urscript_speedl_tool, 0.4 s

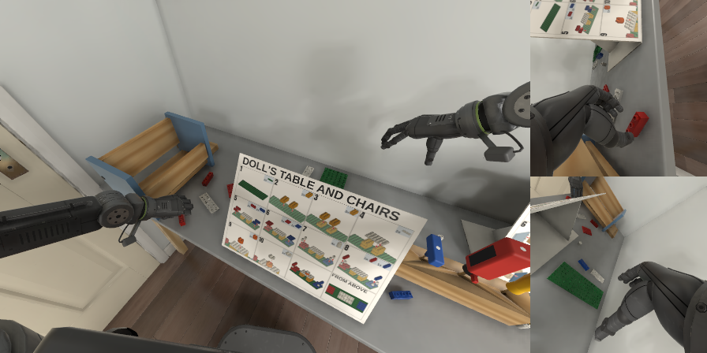R 335 295 353, 11 97 22, -79 -5 60, 81, tips 13 -11 103, 18 86 105, 4 90 105, -11 90 102, -23 85 87. L -279 541 337, -12 91 41, -96 0 -28, 37, tips 13 -14 105, 18 -64 105, 3 -64 105, -10 -64 102, -23 -66 92. Base. Camera 1345, 0 73 68, 100 0 0

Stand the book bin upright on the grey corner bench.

speedl(in_tool([0.000, 0.000, 0.000, 0.00, 0.00, 0.00]), a=5) # right
rq_move(0) # right
set_thumb([0.000, 0.000, 0.000]) # right
set_index([0.000, 0.000, 0.000]) # right
set_middle([0.000, 0.000, 0.000]) # right
set_ring([0.000, 0.000, 0.000]) # right
set_little([0.000, 0.000, 0.000]) # right
speedl(in_tool([-0.033, 0.025, -0.195, 0.00, 0.00, 0.00]), a=5) # left
rq_move(135) # left
set_thumb([0.000, 0.000, 0.000]) # left
set_index([0.000, 0.000, 0.000]) # left
set_middle([0.000, 0.000, 0.000]) # left
set_ring([0.000, 0.000, 0.000]) # left
set_little([0.000, 0.000, 0.000]) # left
set_base([0.000, 0.000, 0.000])
